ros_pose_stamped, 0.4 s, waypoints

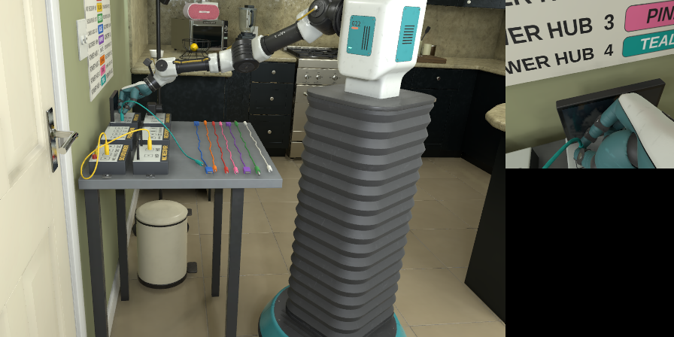R 445 -747 928, 59 27 -76, 42 -91 1, 0, tips 19 35 125, 18 51 126, 6 44 67, -10 42 59, -21 41 54. Base. Camera 1242 800 1338, -65 -68 -34, -73 68 6
pose: {position: {x: 0.4455, y: -0.7467, z: 0.9280}, orientation: {x: -0.917, y: -0.204, z: -0.336, w: 0.071}}
gripper: {position: 0.0000}
thumb: {thumb_x: 0.0186, thumb_y: 0.0347, thumb_z: 0.1249}
index: {index_x: 0.0175, index_y: 0.0514, index_z: 0.1256}
middle: {middle_x: 0.0063, middle_y: 0.0438, middle_z: 0.0666}
ring: {ring_x: -0.0098, ring_y: 0.0418, ring_z: 0.0593}
little: {little_x: -0.0212, little_y: 0.0407, little_z: 0.0538}
base: {forward: 0.0000, left: 0.0000, turn_left: 0.000}

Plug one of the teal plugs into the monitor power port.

pose: {position: {x: 0.4436, y: -0.7430, z: 0.9171}, orientation: {x: -0.920, y: -0.203, z: -0.325, w: 0.079}}
thumb: {thumb_x: 0.0156, thumb_y: 0.0445, thumb_z: 0.1223}
index: {index_x: 0.0182, index_y: 0.0432, index_z: 0.1226}
middle: {middle_x: 0.0063, middle_y: 0.0434, middle_z: 0.0694}
ring: {ring_x: -0.0099, ring_y: 0.0414, ring_z: 0.0609}
little: {little_x: -0.0212, little_y: 0.0395, little_z: 0.0556}
base: {forward: 0.0001, left: 0.0000, turn_left: 0.001}
